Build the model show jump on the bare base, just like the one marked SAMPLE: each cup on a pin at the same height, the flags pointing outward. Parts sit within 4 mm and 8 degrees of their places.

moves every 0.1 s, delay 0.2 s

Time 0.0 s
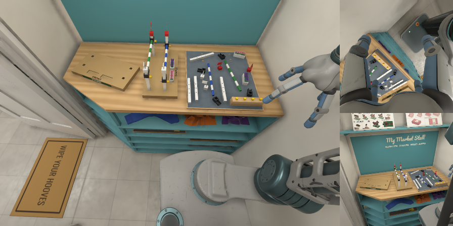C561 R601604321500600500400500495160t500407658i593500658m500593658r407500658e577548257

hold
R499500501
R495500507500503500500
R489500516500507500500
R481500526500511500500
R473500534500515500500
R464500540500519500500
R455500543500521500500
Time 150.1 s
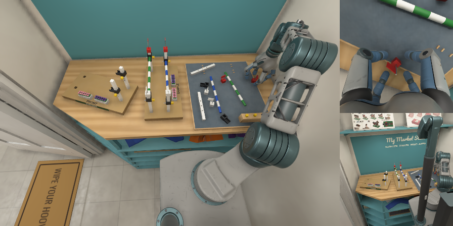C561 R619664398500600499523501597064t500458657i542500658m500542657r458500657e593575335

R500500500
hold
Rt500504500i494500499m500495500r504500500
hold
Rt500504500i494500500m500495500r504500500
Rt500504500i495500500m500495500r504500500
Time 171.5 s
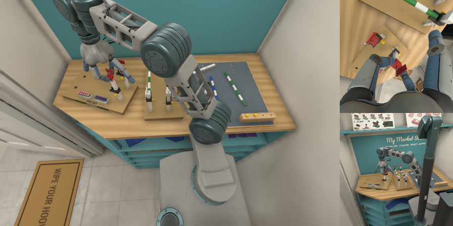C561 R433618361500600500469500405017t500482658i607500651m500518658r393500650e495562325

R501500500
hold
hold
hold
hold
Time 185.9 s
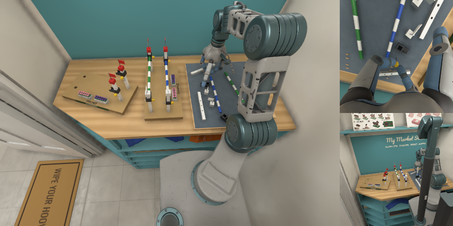C561 R548648401500600500407500537009t500485657i615500646m500513658r385500646e556558334

R489501516501497500500
R496500507
hold
hold
hold
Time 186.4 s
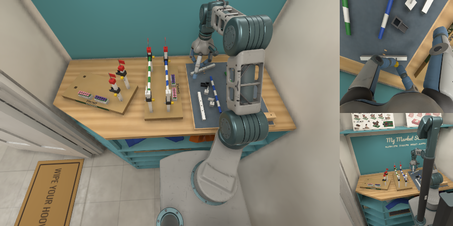C561 R539650414500600500405500530009t500485657i615500646m500513658r385500646e549565345

R500500500
hold
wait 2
R502501502
R503502504
R503503505
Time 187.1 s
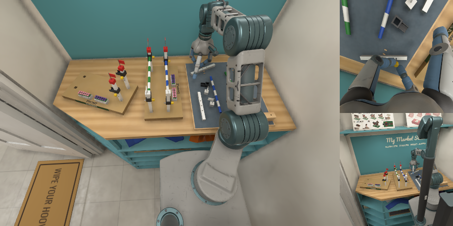C561 R539650414500600500405500530009t500485657i615500646m500513658r385500646e549565345

R502503504
R502503504
R502503503
R502504502
R501504500
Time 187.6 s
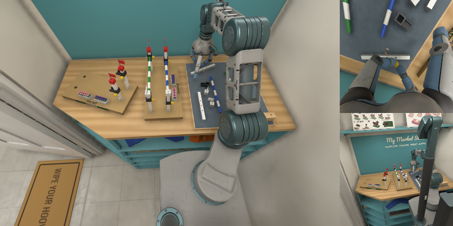C561 R540652416500600500405500530009t500485657i615500646m500513658r385500646e549567347

R500504500
R500504500
R500505500
R500505500
R500504500
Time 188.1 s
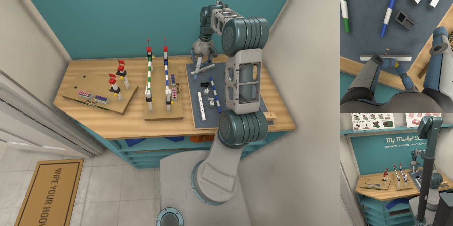C561 R540654416500600500405500530009t500485657i615500646m500513658r385500646e549568348

R500503500
hold
hold
R501500500
R508500504
R516500508
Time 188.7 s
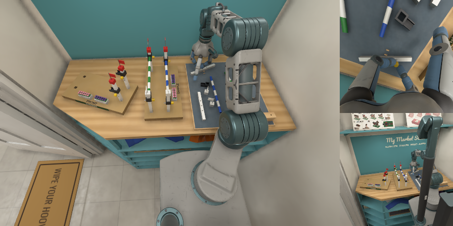C561 R540655417500600500405500530009t500485657i615500646m500513658r385500646e549568348

R517500509
R513500507
R507500503
hold
hold
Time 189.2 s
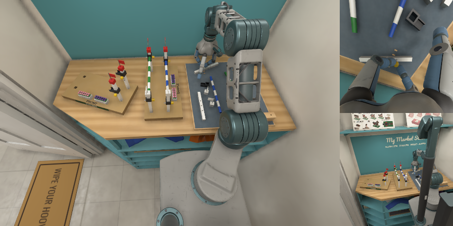C561 R547656420500600500405500530009t500485657i615500646m500513658r385500646e552570351

hold
Rt500502499m500497498
R499499500t500501500m500499500
R499498500t500499500m500501500
R499497500t500497500m500503500
R498494499500502500500t500494500m500505500e502500498
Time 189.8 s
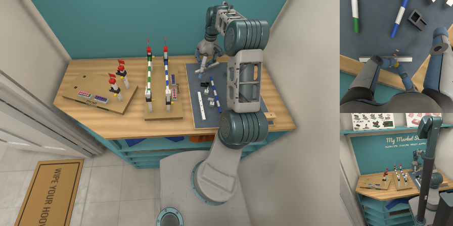C561 R547655420500600500405500530010t500485658i615500646m500514658r385500646e552570351

R495490497500506500500t500492500i505500497m500509500r495500497
R490491494500520501500t500495500i507500495m500507500r493500495
R486496493500534501500i507500494r493500494
R486504493500544500500i505500495r495500495
R487510493499545500500
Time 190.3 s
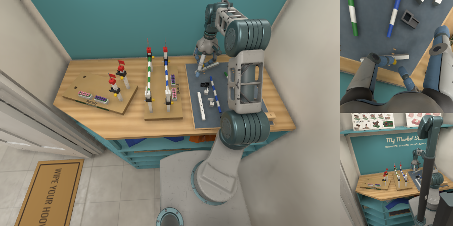C561 R544652418500600501413499549025t500477657i619500642m500522658r381500642e551568348

R489522494499533500500i502500498r498500498
R492530496500517500500
R496526498i501500499r499500499
R499515499
R500506499
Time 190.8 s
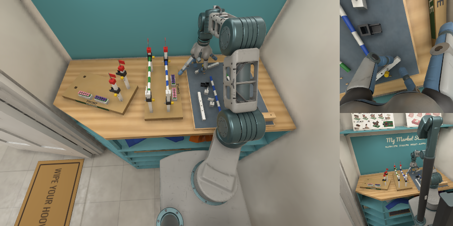C561 R538661415500600500453500588026t500477657i623500639m500523658r377500639e548568349

R500502500500500500500
R500500500
hold
hold
Rt500505500m500494500
hold
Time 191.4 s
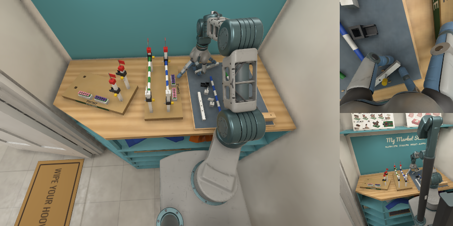C561 R538665415500600500454500589026t500477657i624500638m500523658r376500638e547569350

Rt500505500m500494500
Rt500505500m500494500
Rt500505500m500494500
Rt500505500m500494500
Rt500502499m500497498
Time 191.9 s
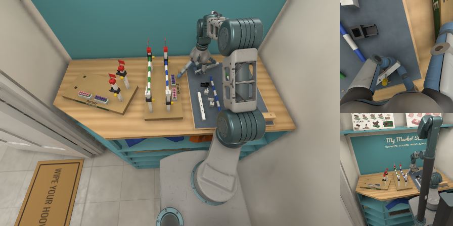C561 R538665415500600500453500589012t500484658i624500638m500515658r376500638e547569350

Ri498500501m500496497r502500501
Ri497500502r503500502
Ri496500503r504500503
R500494500i496500504r504500504
R500484500
R497471499i496500503r504500503
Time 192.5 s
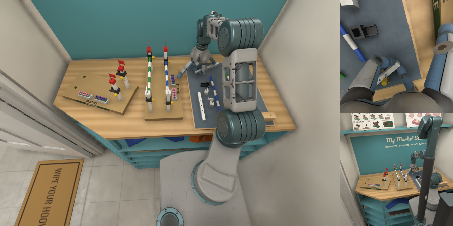C561 R538664415500600500453500589011t500485658i621500641m500515658r379500641e547569350

R491459496i498500501r502500501
R488451494
R489448494i499500501r501500501
R501453500
R519461510
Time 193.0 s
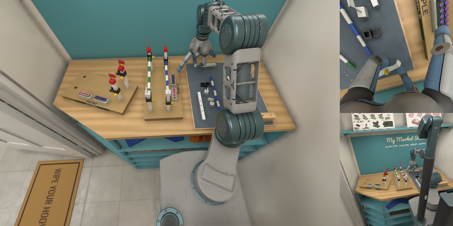C561 R535645413500600501453500588011t500485658i617500644m500514658r383500644e546562343

R535472519
R544482523
R542487522e518523522
R534486518
R522486511
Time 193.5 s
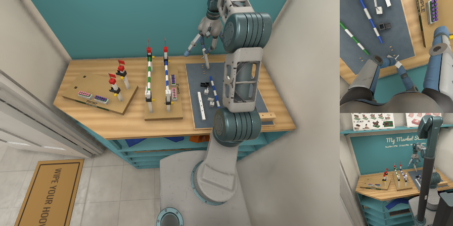C561 R548628421500600500453500588011t500484658i616500645m500514658r384500645e552568350

R508488505
R502491501
hold
hold
hold
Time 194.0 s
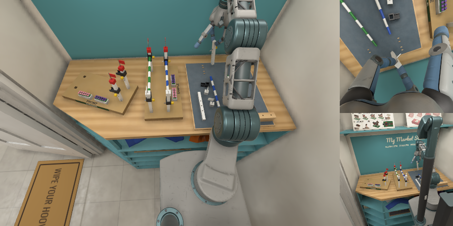C561 R556622425500600500453500588011t500484658i616500645m500514658r384500645e553572354

hold
Rm500498499
hold
hold
hold
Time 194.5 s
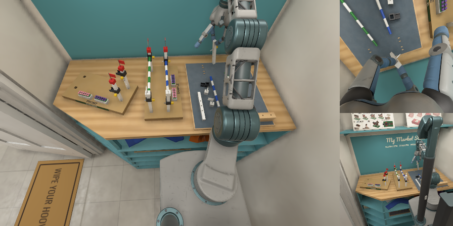C561 R556622425500600500453500588011t500485658i616500645m500515658r384500645e553572354

hold
hold
hold
R497494490t500504498m500495498
R494487479t500505497i498500502m500494497r502500502
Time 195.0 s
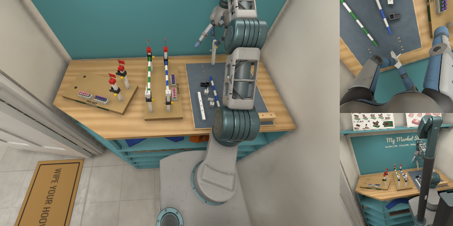C561 R556622425500600500453500589011t500485658i616500645m500515658r384500645e553572354

R491478466i496500503m500493497r504500503
R488473457
R486469451i498500501r502500501
R486468447i498500501r502500501
R486468446i497500502r503500502
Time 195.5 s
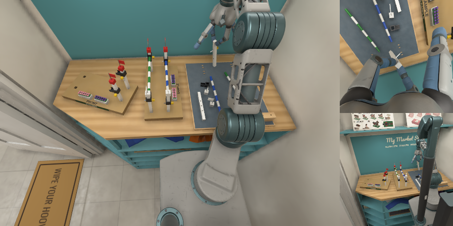C561 R552612409500600501453500589010t500486657i612500648m500515658r388500648e554557335

R486468447i495500503r505500503
R486467447
R485467447
R485467447i496500502r504500502
R486468448
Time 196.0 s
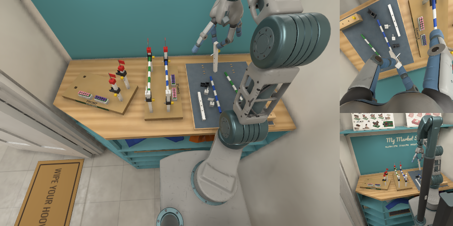C561 R544595381500600501454499589010t500486657i608500651m500515658r392500650e555548309

R487471453
R489476461
R492484474
R496491486
R498496495
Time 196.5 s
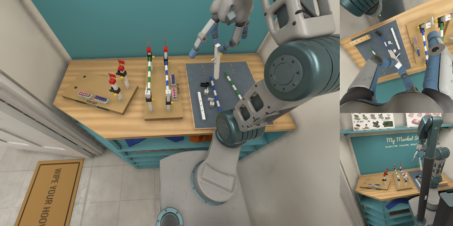C561 R538580357500600501453499589010t500486657i604500652m500515658r396500652e556548294

hold
hold
hold
hold
B494500495
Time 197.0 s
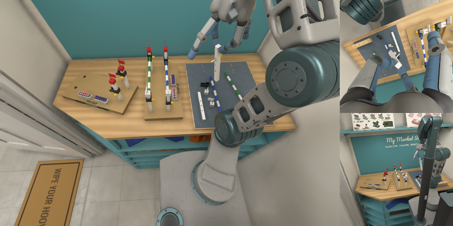C561 R537579354500600500453500589010t500486657i604500652m500515658r396500652e556548294

B483500486
B470501475
B459501466
R501499498 B451502460
B444502455
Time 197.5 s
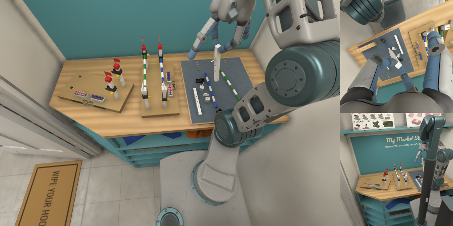C561 R537579354500600500453500589010t500486657i604500652m500515658r396500652e555548294

B440503451
B437503449
R500500500 B437503450
B440503453
B446502456
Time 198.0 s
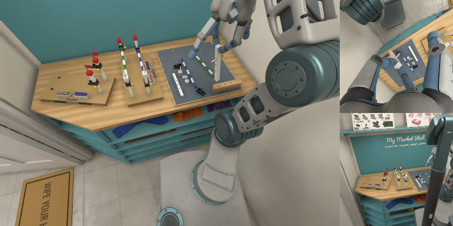C561 R537579354500600500453500588010t500486657i604500652m500515658r396500652e554548298

Rt500503499m500492496 B454502463
B463501471
B473501479
B485501489
R499501502 B496501498
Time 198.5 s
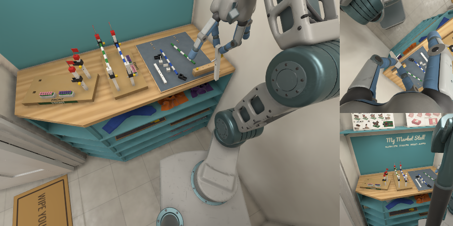C561 R537578354500600500453500588010t500485657i604500652m500514657r396500652e556548294

B501501505
R499500501 B501501510
B500501516
B500501522
R499500501 B500501528
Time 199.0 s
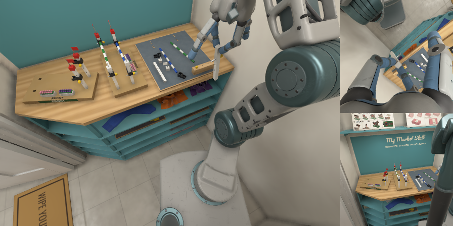C561 R537579354500600500453500589010t500485657i604500652m500514657r396500652e555548294

B500501533
B500501538
B500501543
B500501548
R499500500 B499501552
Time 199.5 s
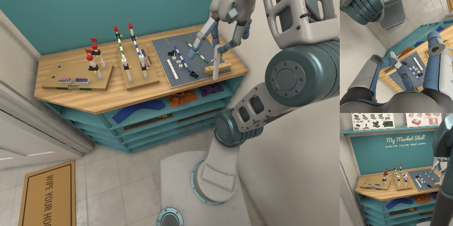C561 R537579354500600500453500589010t500485657i604500652m500514657r396500652e555548294

B499501557
B500501561
B500501565
R500500500 B500501568
B499501572
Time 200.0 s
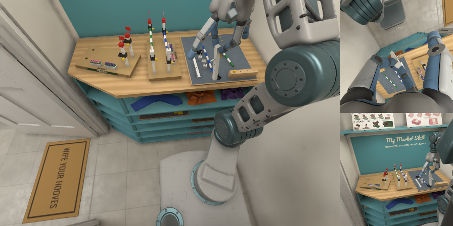C561 R537579354500600500453500589010t500485657i604500652m500514657r396500652e555548294

B499501575
B499501577
Rt500505498m500494497 B500501579
B500501581
B499501583
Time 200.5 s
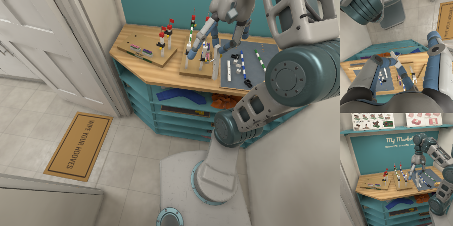C561 R537579354500600500453500589010t500485657i604500652m500514657r396500652e555548294

B499501583
B499501584
B499501584
B499501585
B499501584
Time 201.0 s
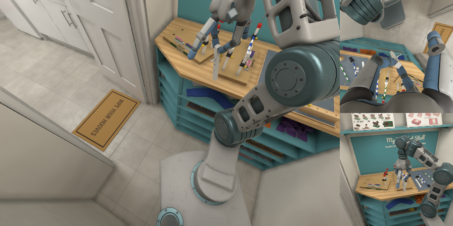C561 R537579354500600500453500589010t500485657i604500652m500514657r396500652e555548294

R499500500 B499501583
B499501581
B499502579
B498502577
B498502574
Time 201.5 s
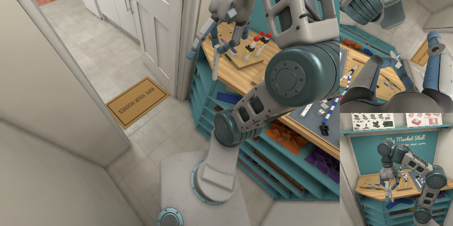C561 R537579354500600500453500589010t500485657i604500652m500514657r396500652e555548294

B499502572
B499502569
B499502564
R501500499 B499502560
B498502556
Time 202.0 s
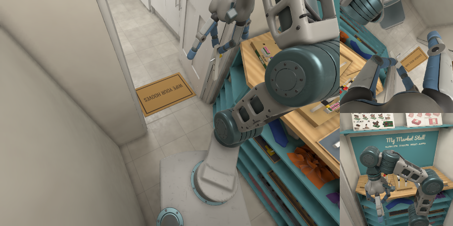C561 R537579354500600500453500589010t500485657i604500652m500514657r396500652e555548294

B498502552
R501499500 B498502548
B498502543
B498502538
B499502533
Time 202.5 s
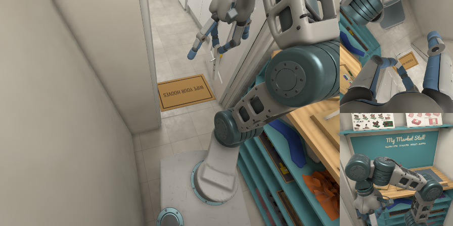C561 R537579354500600500453500589010t500485657i604500652m500514657r396500652e555548294

B499502527
B499503521
B499503516
R501500500 B499503511
R501500500
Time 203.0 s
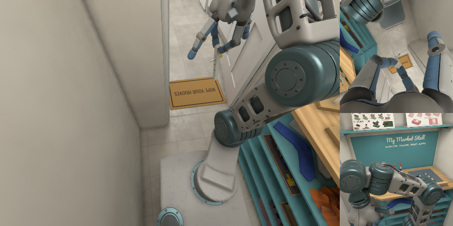C561 R537579354500600500453500589010t500485657i604500652m500514657r396500652e555548294

B502503496
B506502486
B512502472
B518502458
R501500501 B523501445
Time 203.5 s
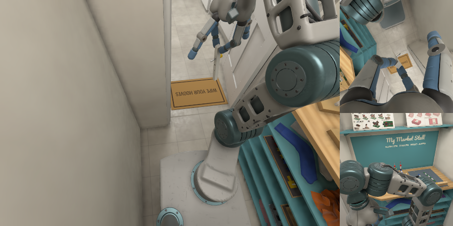C561 R537578354500600500453500589010t500485657i604500652m500514657r396500652e556548294

R501500501 B527500432
R502500500500501501500 B531499423
B535499417
B538498413
B539497409
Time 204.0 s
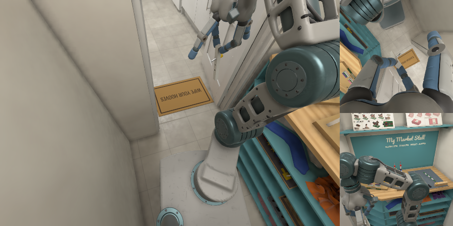C561 R538579354499600500454500589010t500485657i604500652m500514657r396500652e556548294

B540496407
B540496410
B539496414
B538496419
B535496425
